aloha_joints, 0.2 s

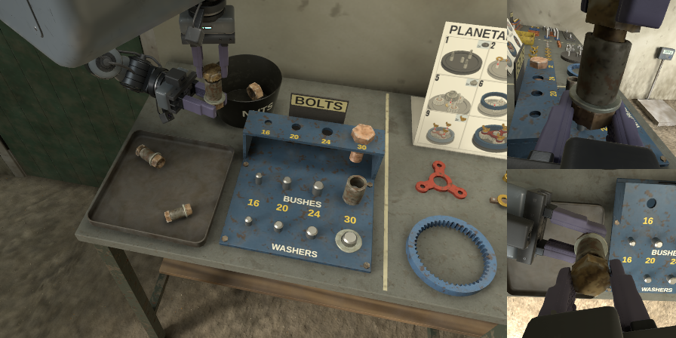R joints 74 -10 -109 98 -76 -18 154, 254 97 282, 0 0 -100, 70 -72 0, 37. L joints 19 44 -102 77 36 48 41, 256 96 188, 26 -97 0, -97 -26 0, 35. Torso joints 748. Base. Camera -185 -409 804, 46 42 -78, 67 -74 1
[0.336, 0.773, -1.776, 1.348, 0.632, 0.843, 0.710, 0.38, 1.298, -0.174, -1.908, 1.708, -1.324, -0.308, 2.691, 0.39, 0.748, 0.000, 0.000, 0.000]

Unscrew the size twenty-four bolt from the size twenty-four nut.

[0.336, 0.774, -1.775, 1.349, 0.633, 0.845, 0.712, 0.27, 1.297, -0.174, -1.908, 1.707, -1.323, -0.308, 2.690, 0.24, 0.748, 0.000, 0.000, 0.000]
